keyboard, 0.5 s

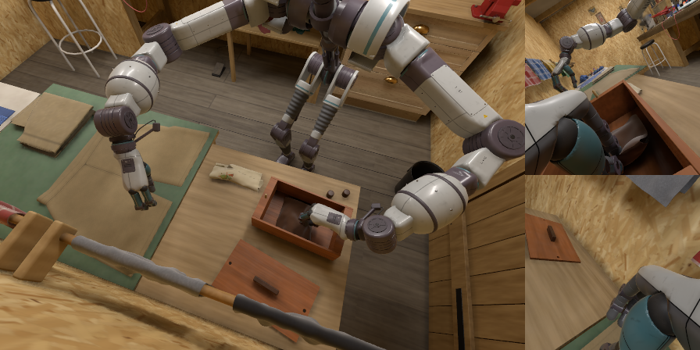R -352 756 335, 3 99 -13, 20 -13 -97, 35, tips 21 30 153, 30 86 154, 5 85 154. L 183 847 283, -30 94 15, 86 34 -38, 0, tips 21 -43 154, 29 -63 155, 7 -61 154. Camera 1690, 2 88 48, 100 -2 0

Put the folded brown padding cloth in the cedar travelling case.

R> x1 L> z38 thumb -4 54 16 index 1 -51 11 middle -2 -37 6
